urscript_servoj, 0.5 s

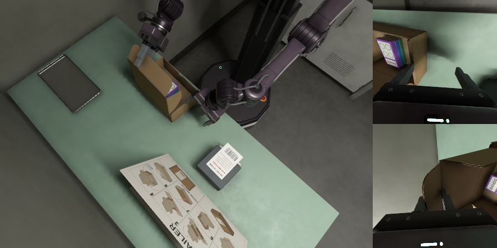R joints 27 54 -65 113 18 -42 -26, 572 -157 242, 90 15 -42, -43 6 -90, 30. L joints 10 -6 -2 80 -46 -71 44, 521 54 72, 22 -33 -92, 12 94 -31, 101. Torso joints 866. Base. Camera 814 243 902, -26 -21 -94, -66 75 1
servoj([0.4795, 0.9499, -1.1338, 1.9737, 0.3219, -0.7244, -0.4570]) # right
rq_move(185) # right
servoj([0.1781, -0.0980, -0.0310, 1.3929, -0.8037, -1.2335, 0.7610]) # left
rq_move(21) # left
set_torso([0.866])
set_base([0.000, 0.000, 0.0000])

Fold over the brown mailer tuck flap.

servoj([0.4058, 0.7779, -1.2935, 1.7070, 0.8784, -0.3238, -0.8054]) # right
rq_move(236) # right
servoj([0.1832, -0.0671, -0.0900, 1.3775, -0.7523, -1.2323, 0.7622]) # left
rq_move(23) # left
set_torso([0.865])
set_base([0.000, 0.000, -0.0005])
